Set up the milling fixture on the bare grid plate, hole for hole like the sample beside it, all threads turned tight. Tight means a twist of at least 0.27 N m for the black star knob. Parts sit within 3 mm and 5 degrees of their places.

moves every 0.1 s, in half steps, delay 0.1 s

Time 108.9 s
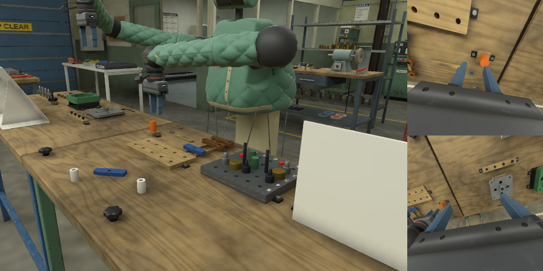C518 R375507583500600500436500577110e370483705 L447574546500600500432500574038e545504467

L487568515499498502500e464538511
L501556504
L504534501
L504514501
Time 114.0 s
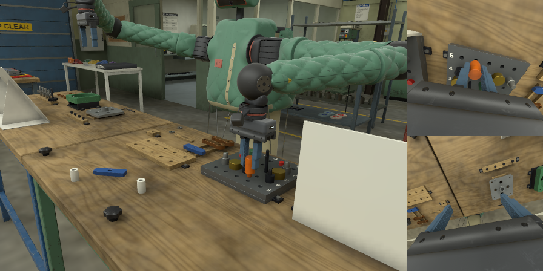C518 R376507582500600500436500577110e370483705 L528579429500600500432500573025e644511479

hold
hold
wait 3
L498494506
L498492508
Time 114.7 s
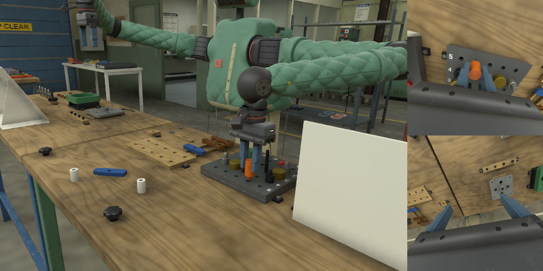C518 R376507582500600500436500577110e370483705 L527580429500600500432500573025e644511479

hold
hold
hold
L499496504
Le484496491
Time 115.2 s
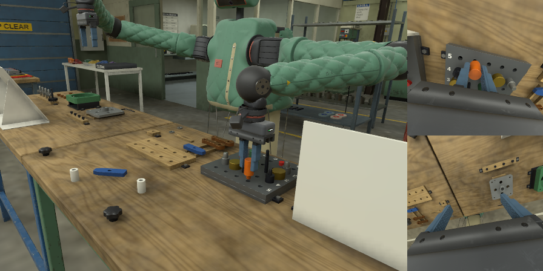C518 R376507582500600500436500577110e370483705 L527579429500600500432500573025e644511479

L497500503
L497502503
L499508504
L501506502
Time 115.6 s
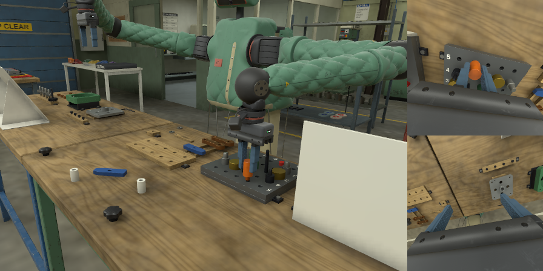C518 R376507582500600500436500577110e370483705 L526581429500600500432500573025e643511479

L501508502
L501512502
L501518502
L501522502
